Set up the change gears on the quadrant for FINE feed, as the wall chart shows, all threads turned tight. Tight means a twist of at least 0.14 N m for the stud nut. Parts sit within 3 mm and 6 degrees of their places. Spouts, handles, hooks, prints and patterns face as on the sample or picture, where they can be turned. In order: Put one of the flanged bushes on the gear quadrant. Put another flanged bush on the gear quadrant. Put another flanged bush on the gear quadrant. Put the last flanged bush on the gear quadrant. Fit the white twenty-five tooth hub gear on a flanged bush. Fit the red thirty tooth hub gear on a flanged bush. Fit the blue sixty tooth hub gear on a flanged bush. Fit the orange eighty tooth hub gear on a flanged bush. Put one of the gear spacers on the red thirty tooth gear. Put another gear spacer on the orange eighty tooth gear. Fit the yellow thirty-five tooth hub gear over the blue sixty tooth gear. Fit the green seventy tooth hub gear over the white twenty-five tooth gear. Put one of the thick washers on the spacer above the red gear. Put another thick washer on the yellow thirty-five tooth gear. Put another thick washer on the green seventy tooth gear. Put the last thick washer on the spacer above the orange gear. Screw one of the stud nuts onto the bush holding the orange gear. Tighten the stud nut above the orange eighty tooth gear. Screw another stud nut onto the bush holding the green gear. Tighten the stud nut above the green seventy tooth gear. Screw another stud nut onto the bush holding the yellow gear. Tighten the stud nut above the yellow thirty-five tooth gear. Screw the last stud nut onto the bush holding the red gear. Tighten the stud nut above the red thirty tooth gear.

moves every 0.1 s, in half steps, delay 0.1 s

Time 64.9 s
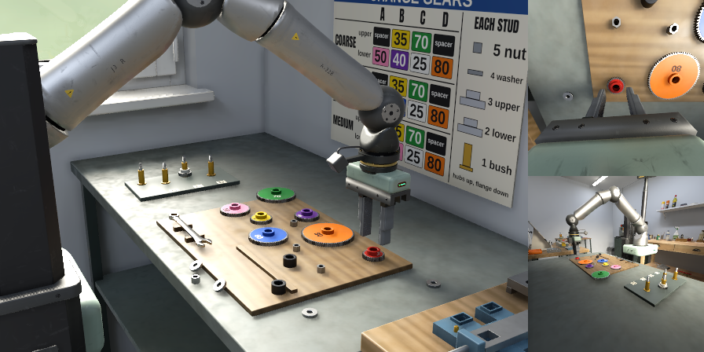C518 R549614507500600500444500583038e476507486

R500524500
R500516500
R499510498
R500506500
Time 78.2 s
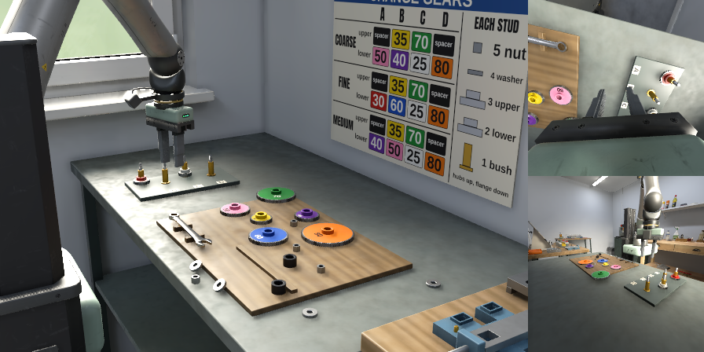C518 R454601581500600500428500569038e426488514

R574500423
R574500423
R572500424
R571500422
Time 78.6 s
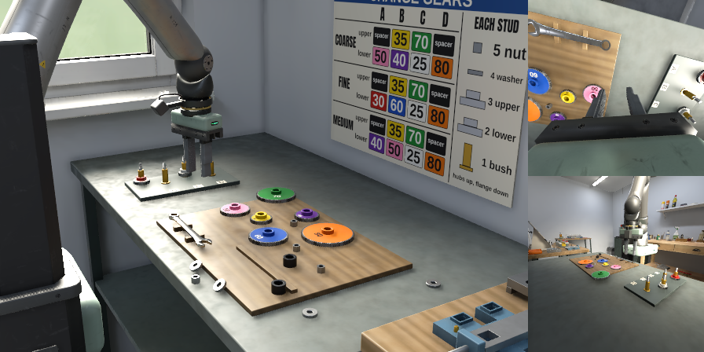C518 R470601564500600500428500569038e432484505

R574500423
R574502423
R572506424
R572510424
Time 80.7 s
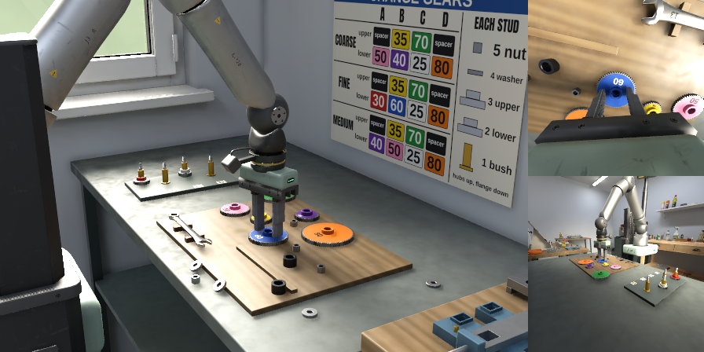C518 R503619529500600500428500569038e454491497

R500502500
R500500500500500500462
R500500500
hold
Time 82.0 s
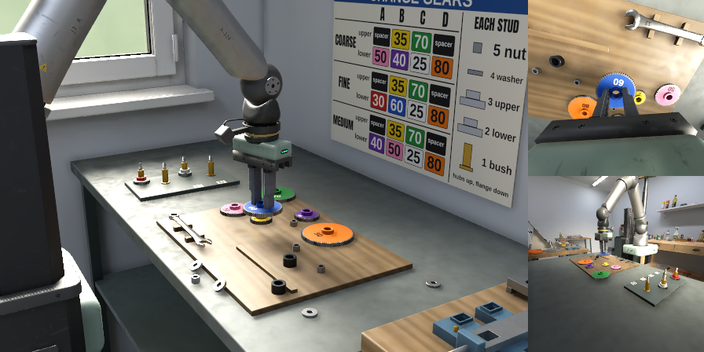C518 R497603537500600500428500569023e443484496

R435484587
R435494587
R434498589
R434500589
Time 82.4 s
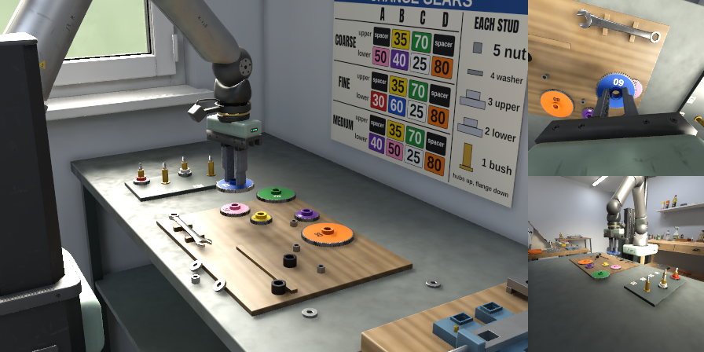C518 R483600556500600499428500569023e436485504

R434500589
R433498587e482518538
R435498587
R435500587
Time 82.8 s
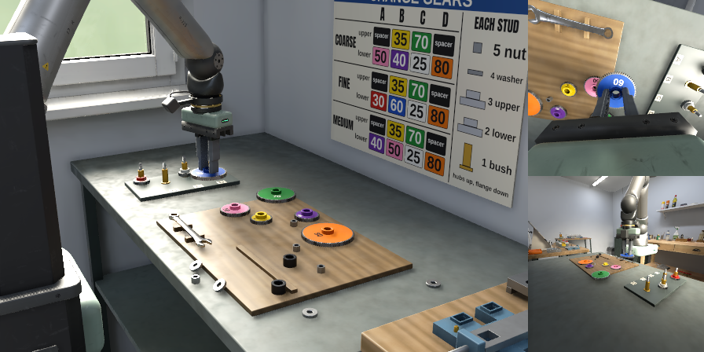C518 R468600576500600499428500569023e432489513

R434500589
R434500589
R435500587
R438502583
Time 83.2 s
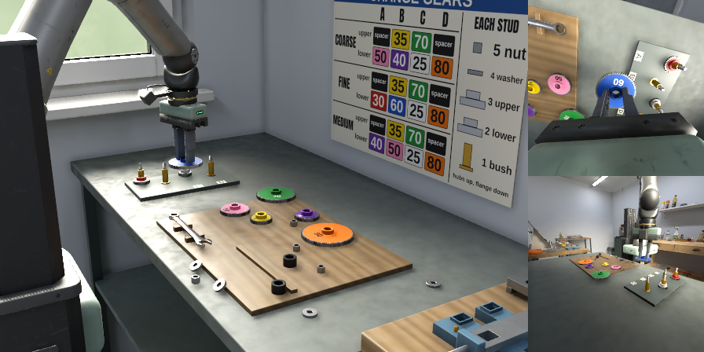C518 R453601595500600499428500569023e426497524

R443506576
R458508555
R475508533
R489504515
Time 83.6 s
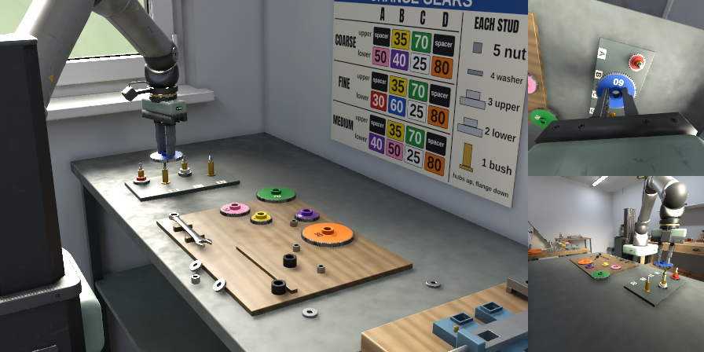C518 R442602610500600499428500569023e422504532

R496502506
hold
hold
R502500499
R502504499
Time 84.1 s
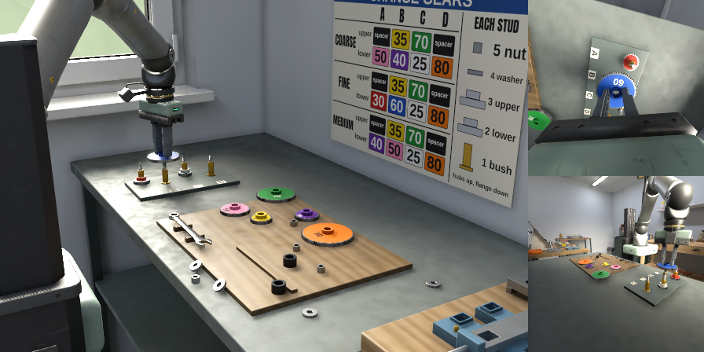C518 R441603611500600500428500569023e422504532

R502508499
R500508500
R499508498
R499510498
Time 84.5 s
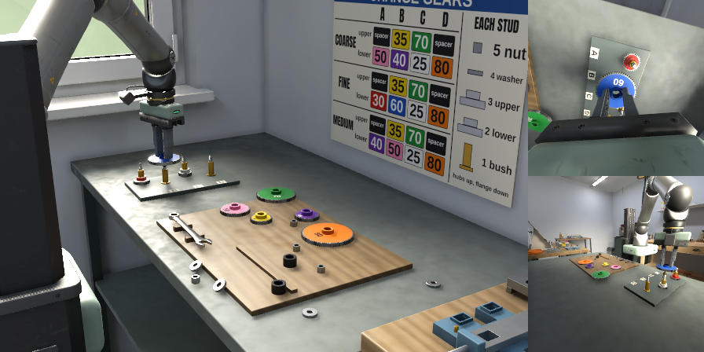C518 R441605611500600500428500569023e422505533

R500510500
R500510500
R500510500
R500510500
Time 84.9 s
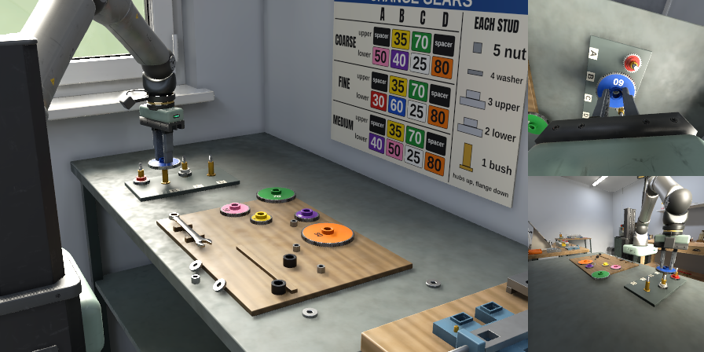C518 R441608611500600500428500569023e422506534

R500508500
R500508500
R500510500
R500510500
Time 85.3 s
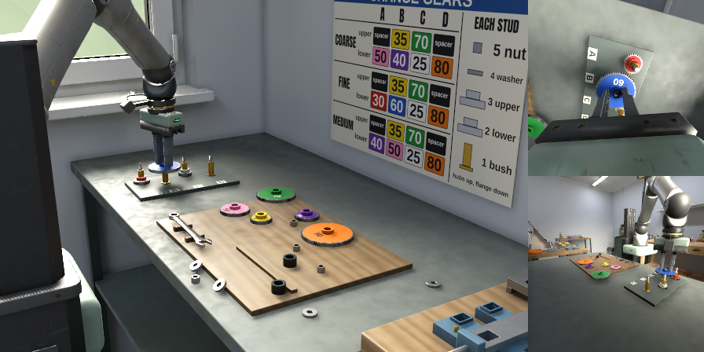C518 R441610611500600500428500569023e422507535

R500508500
R500508500
R500510500
R500510500
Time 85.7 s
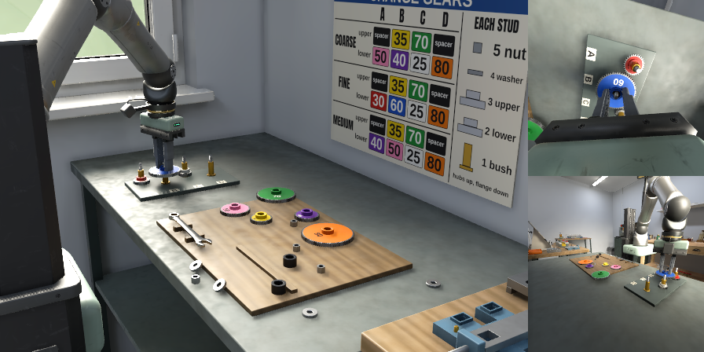C518 R441612611500600500428500569023e422509535

R500510500
R500510500
R500510500
R500508500
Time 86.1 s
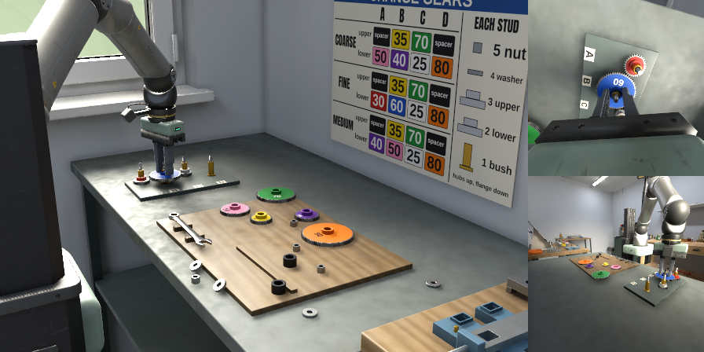C518 R441615611500600500428500569023e422510536

R500508500
R500510500
R500508500
hold
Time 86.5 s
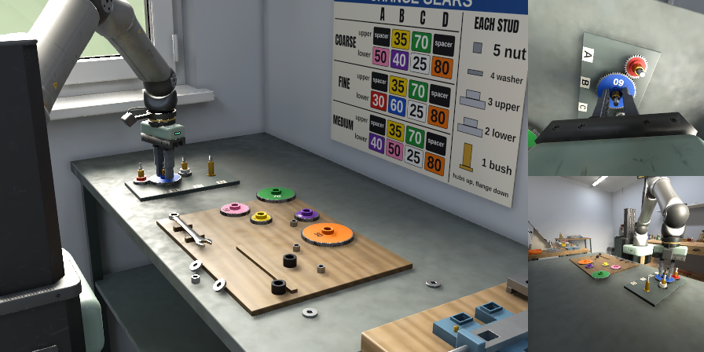C518 R441618611500600500428500569023e423511537

hold
R499502498500500500511
hold
hold
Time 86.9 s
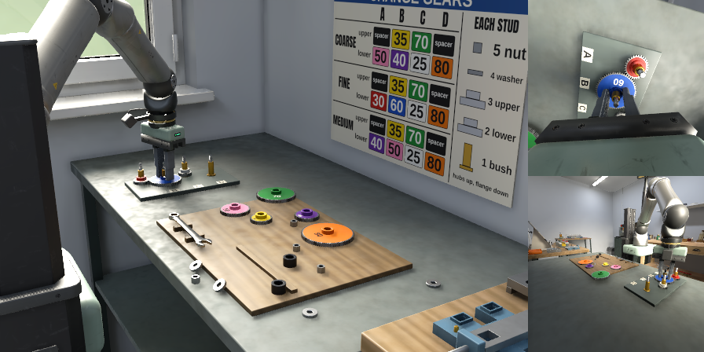C518 R441618611500600500428500569034e423511537

R500500500
R500490500
R500476500
R500458500
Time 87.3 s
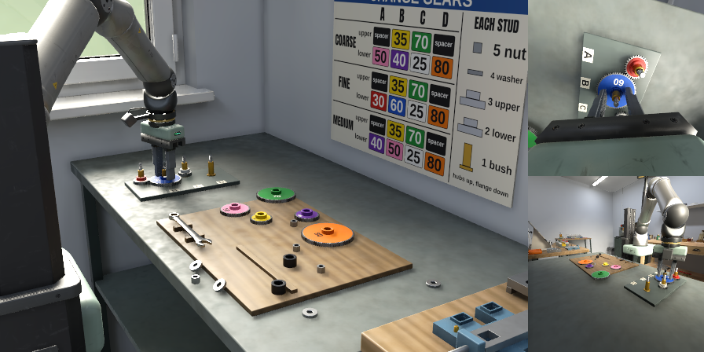C518 R441615611500600500428500569034e422510536

R501440502
R509440492500500500505
R526450478e513468470
R544468461e525468467
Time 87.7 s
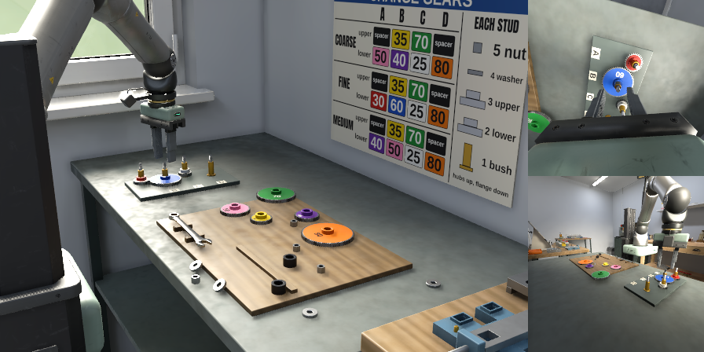C518 R444603609500600500428500569039e423503531

R563484443
R576492433
R579496429
R579500429
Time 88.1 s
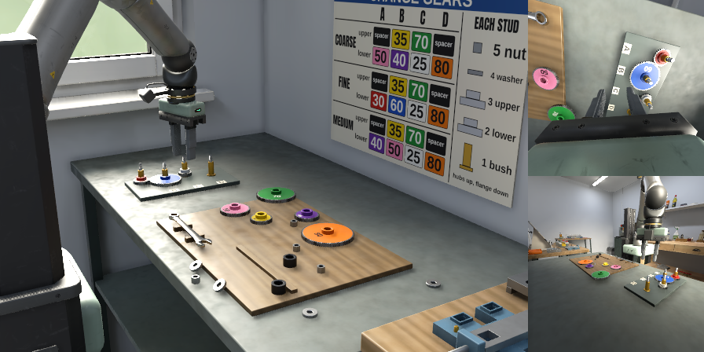C518 R459601595500600500428500569039e430496522

R579500429
R581500431
R579500429
R579500429
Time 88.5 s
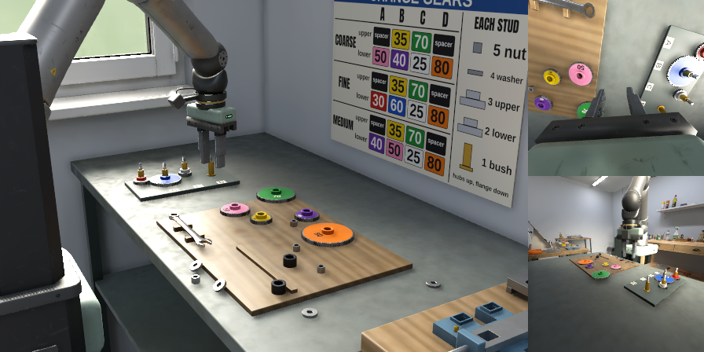C518 R477601579500600500428500569039e437493515

R579500429
R579500431
R579500429
R579500429
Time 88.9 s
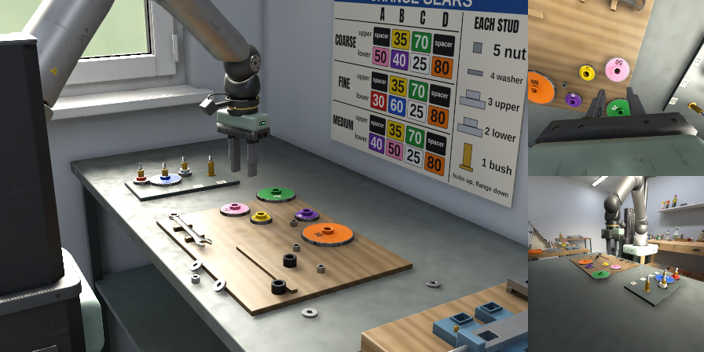C518 R495601563500600500428500569039e445491508

R579500431
R578502432e542506467
R577504430
R579508429
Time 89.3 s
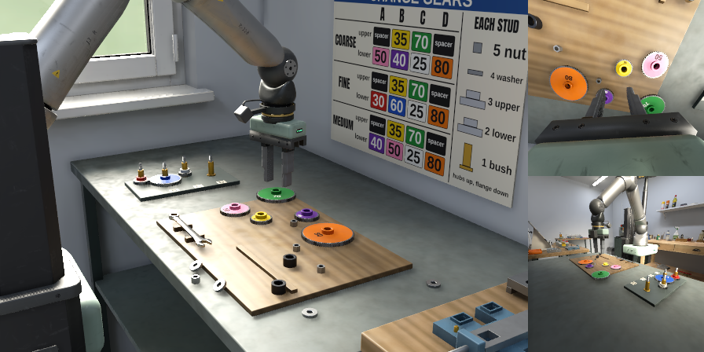C518 R512601548500600500428500569039e453492501

R578514432
R573524436
R564536442
R545540459
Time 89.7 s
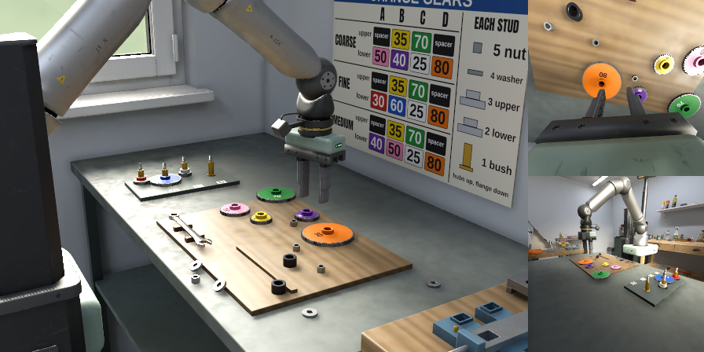C518 R528607534500600500428500569039e463498496

R524536479
R508524494
R502512499
hold
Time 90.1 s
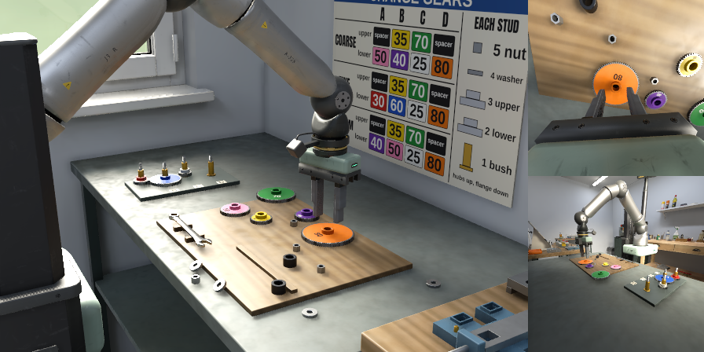C518 R531612531500600500428500569039e467501496

hold
hold
R500512500
R500524500
R499528498
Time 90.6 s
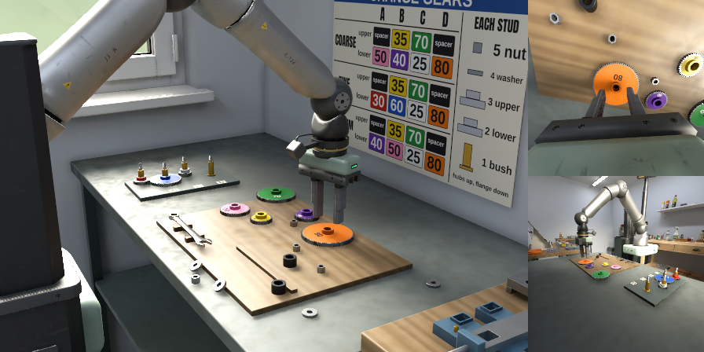C518 R531614531500600500428500569039e467502497

R499524498
R500516500
R500510500
hold
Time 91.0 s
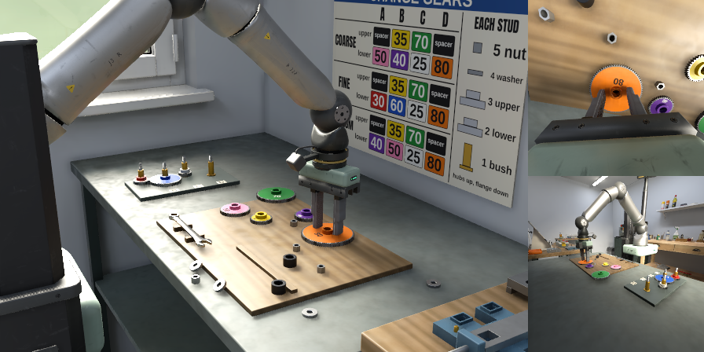C518 R531618531500600500428500569039e469504497

hold
R500500500500500500462
hold
hold
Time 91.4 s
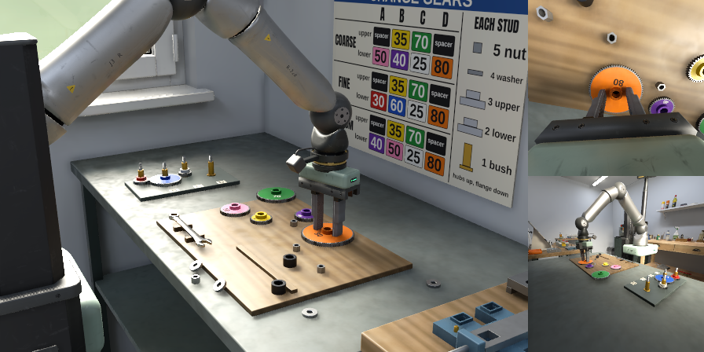C518 R531619531500600500428500569022e469504497

hold
R500498500
R500482500
R499464503
R494440511
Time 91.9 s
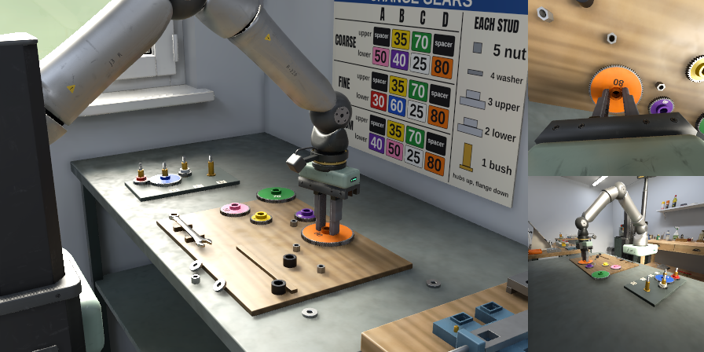C518 R531617531500600500428500569023e467502497

R485426526
R465434550
R451452573
R444470587
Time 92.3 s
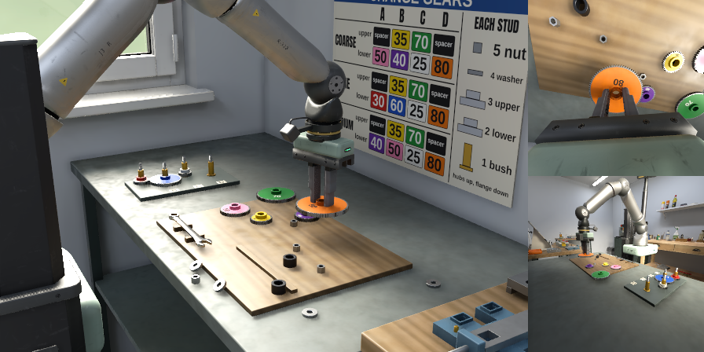C518 R526603539500600500428500569023e459496499

R440484589
R438492589
R439496591
R439498591e479512537
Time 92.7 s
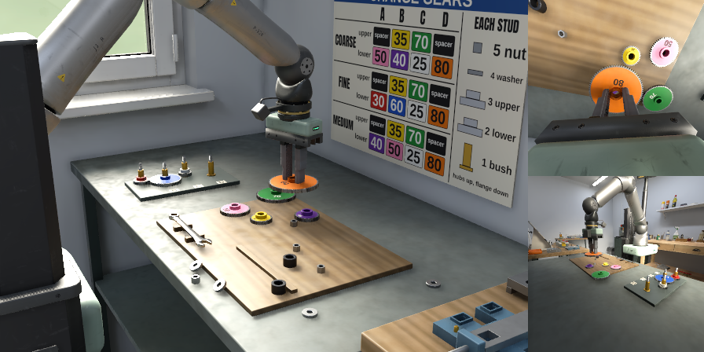C518 R512600559500600500428500569023e453497508

R439498591
R440498589
R438498589
R438498589
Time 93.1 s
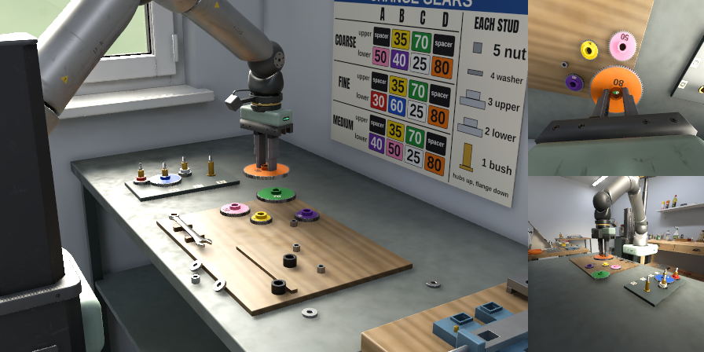C518 R499601579500600500428500569023e447501518

R439496591
R439498591
R440498589
R440500589
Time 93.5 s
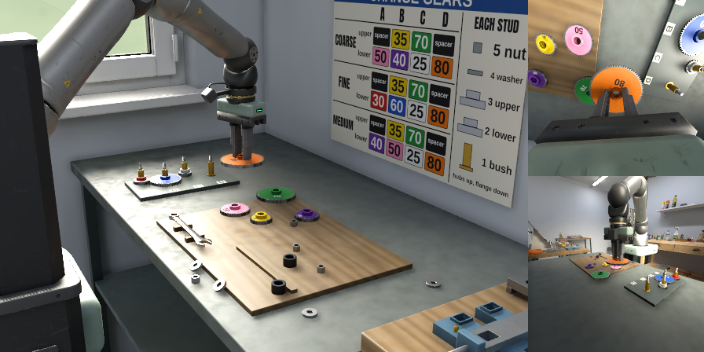C518 R485601599500600499428500569022e442509529

R440500589
R443502585
R450504576
R463508555
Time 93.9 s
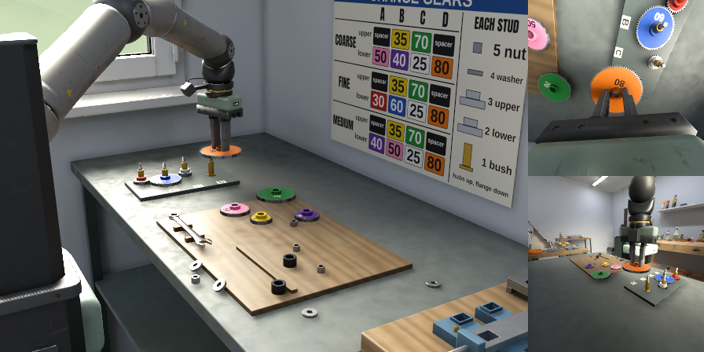C518 R472601619500600500428500569022e436523539

R477508534
R491502515
hold
hold
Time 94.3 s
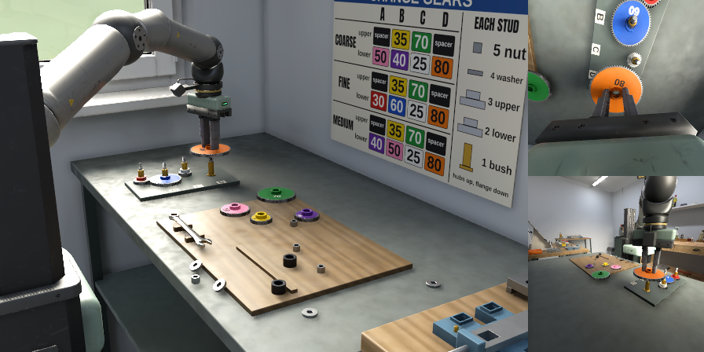C518 R468603625500600500428500569022e435528542

hold
R500500500500498500500
R500504500500496500500
R500506500500496500500
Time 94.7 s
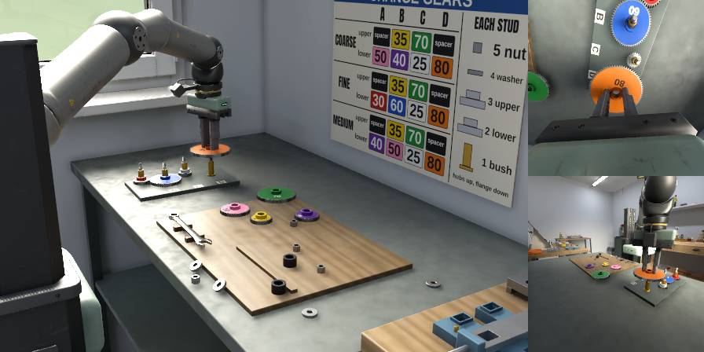C518 R468604625500600500427500568022e435528542

R501506497
R499508498
R500508500
R500508500
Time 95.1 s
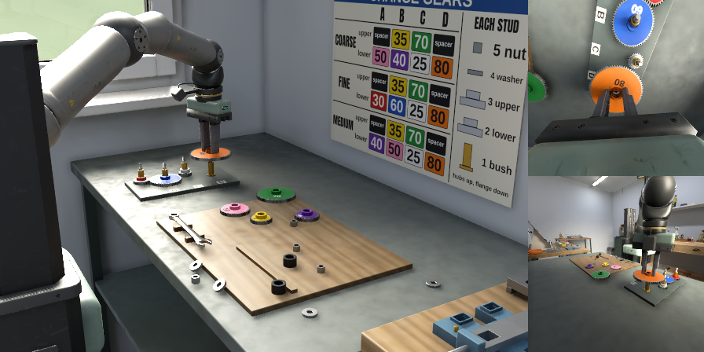C518 R468606625500600500426500568022e435529543

R500508500
R500508500
R500508500
R500508500
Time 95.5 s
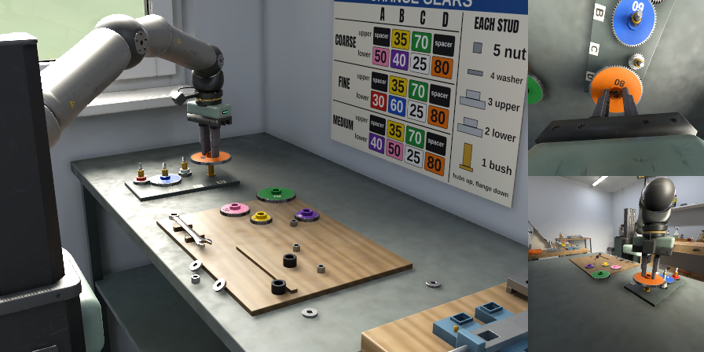C518 R468609625500600500426500568022e436530543

R499508498
R499508498
R500508500
R500508500
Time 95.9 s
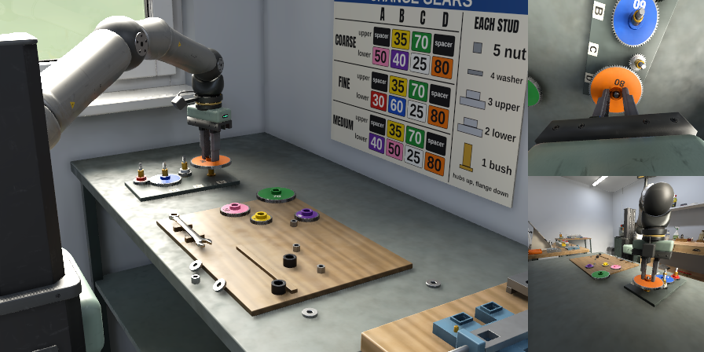C518 R468611625500600500426500568022e436531543

R500508500
R500508500
R500508500
R500506500
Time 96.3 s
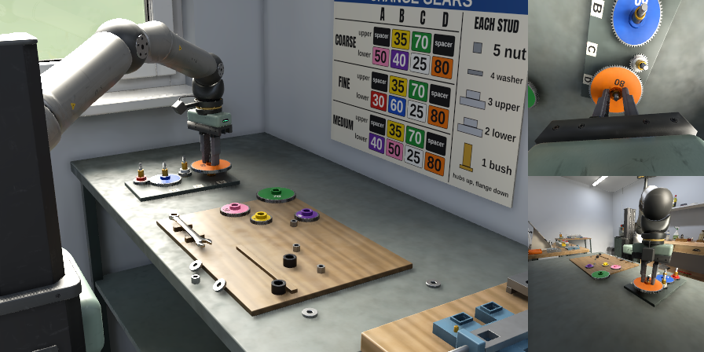C518 R468614625500600500426500568022e436532544

R500508500
R500508500
R500508500
R499508498
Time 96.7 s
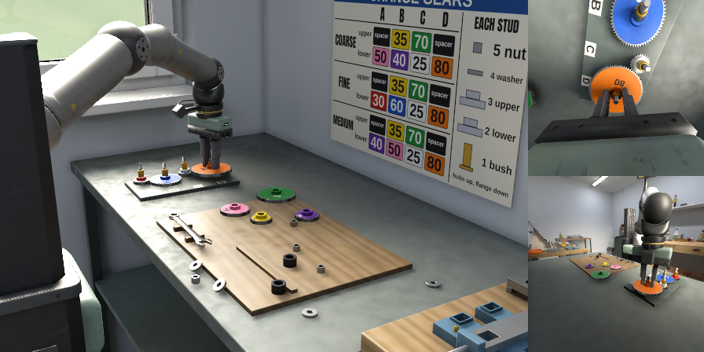C518 R468616625500600500426500568022e436533544

R500508500
R500504500
hold
hold
R500502500500500500511
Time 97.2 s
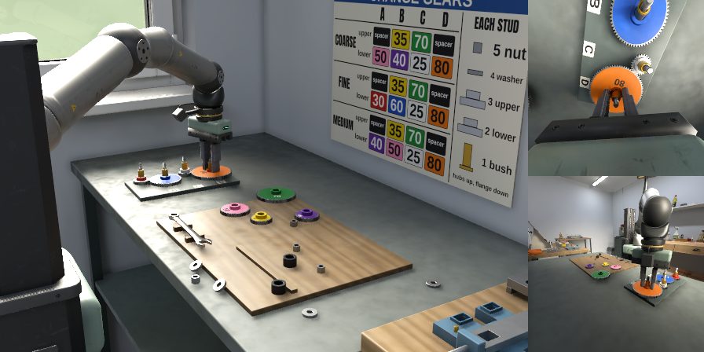C518 R468617625500600500426500568022e436533544

hold
hold
hold
R499494498
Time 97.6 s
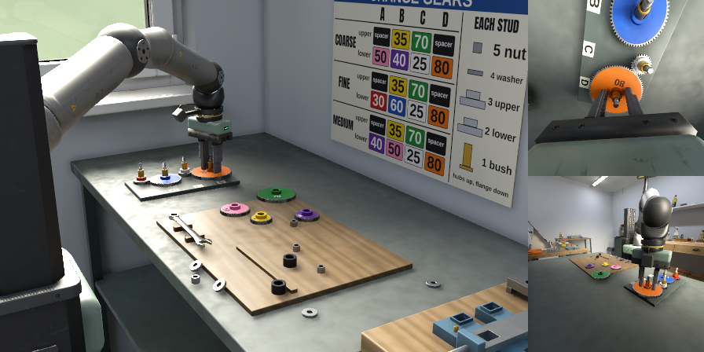C518 R468618625500600500426500568033e436534544

R500480500
R500464500
R500448500
R501438493500500500505
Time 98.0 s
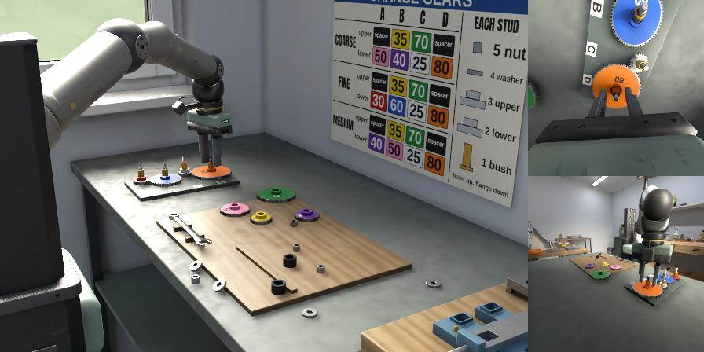C518 R468610625500600500426500568033e436530543

R509446475
R517462454
R528478427
R532490408e516418441
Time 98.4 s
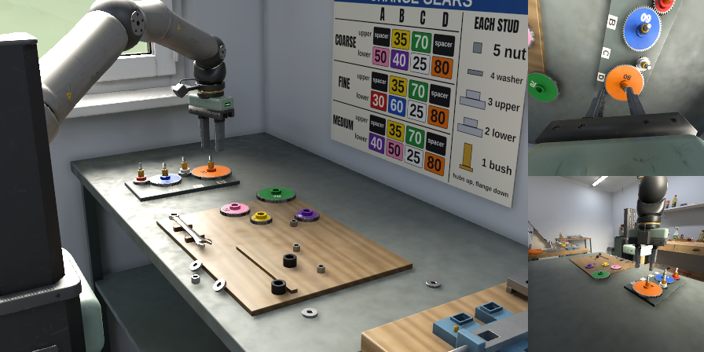C518 R471601615500600500426500568038e436516536

R536496400
R536498400
R534500401
R536500400
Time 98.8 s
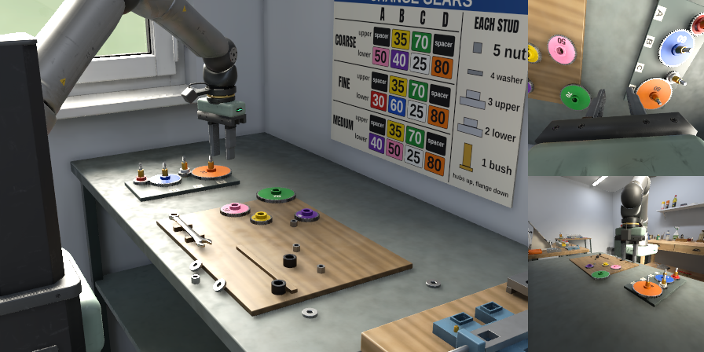C518 R479601593500600501426500568038e439501523

R536500400
R536500400
R534498401
R535498403
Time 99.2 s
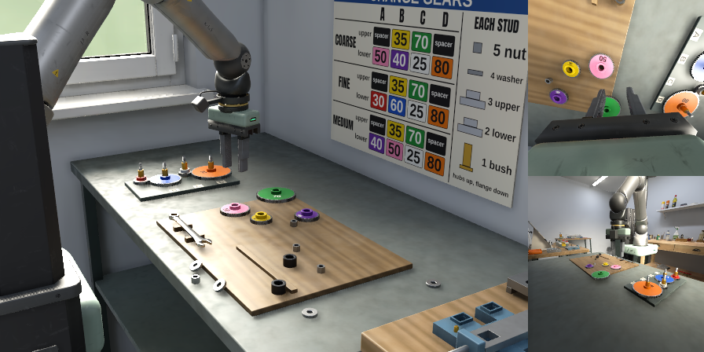C518 R487601571500600500426500568038e441492511

R536500400
R536500400
R535500403
R535500403
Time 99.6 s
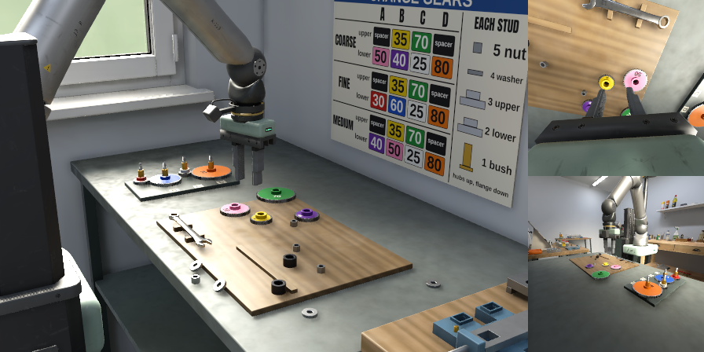C518 R495601548500600500426500568038e443486500

R536500402
R536500400e514484451
R536502400
R534508401
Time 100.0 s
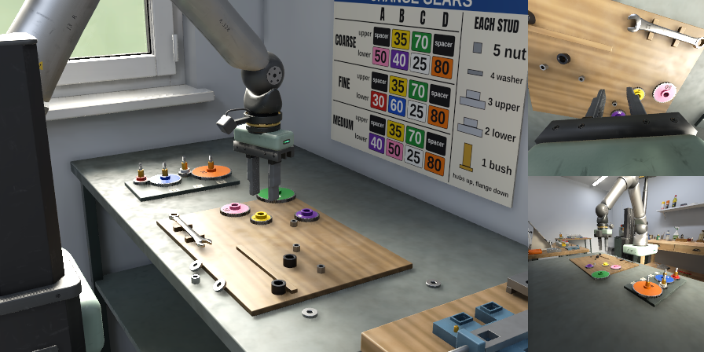C518 R503601526500600500426500568038e446482489

R535514403
R534520407
R529532416
R522540434
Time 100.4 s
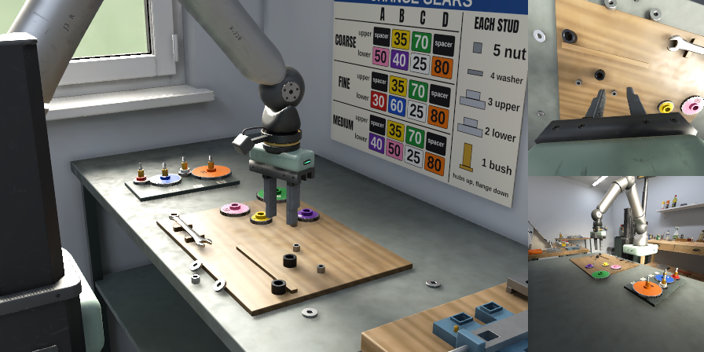C518 R510606506500600500426500568038e451483482

R514538461
R506528484
R503514497
hold
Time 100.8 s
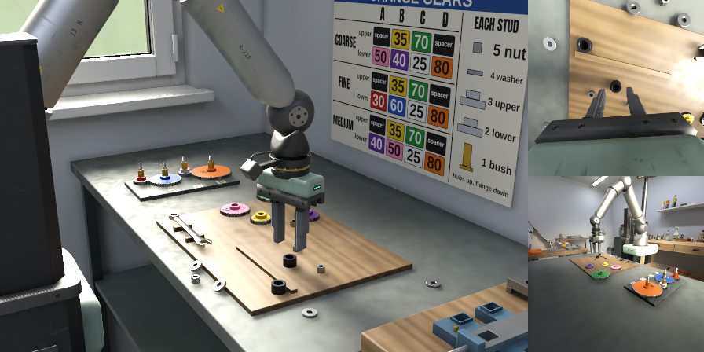C518 R512612500500600500426500568038e455485482

hold
R498512501
R500524500
R501528502
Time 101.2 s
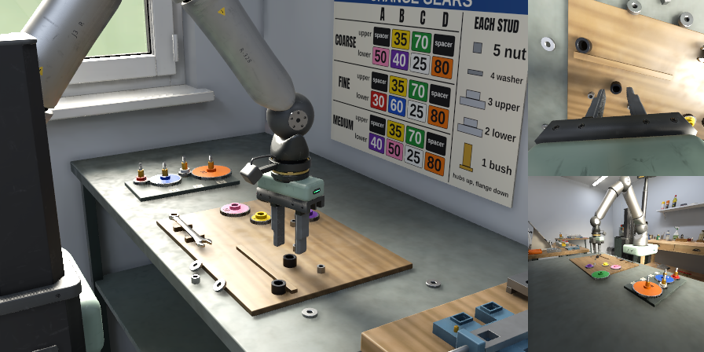C518 R512615500500600500426500568038e457487482

R500524500
R500516500
R500510500
hold
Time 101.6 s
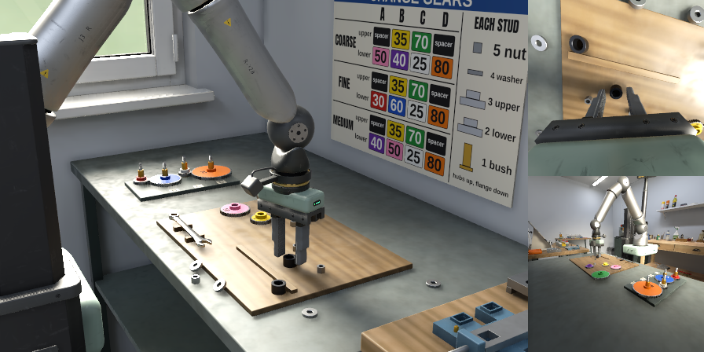C518 R512619500500600500426500568038e459489483

hold
R500500500500500500462
hold
hold
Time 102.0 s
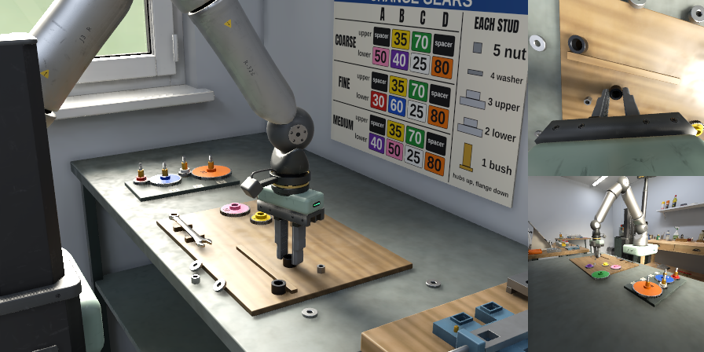C518 R512619500500600500426500568023e459489483

hold
R500496500
R500482500
R499464503
R490444513
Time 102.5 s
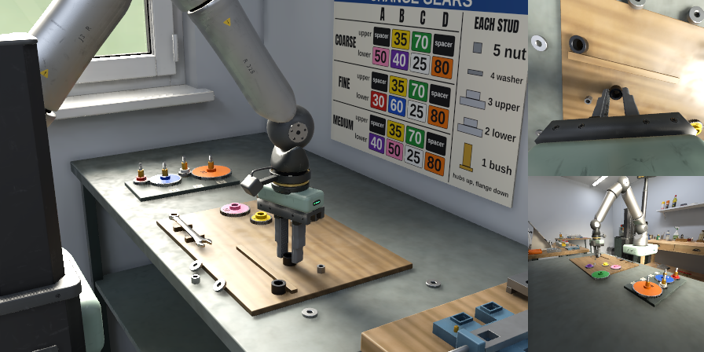C518 R512616500500600500426500568023e457487483

R478432529
R459440552
R446456571
R437474581
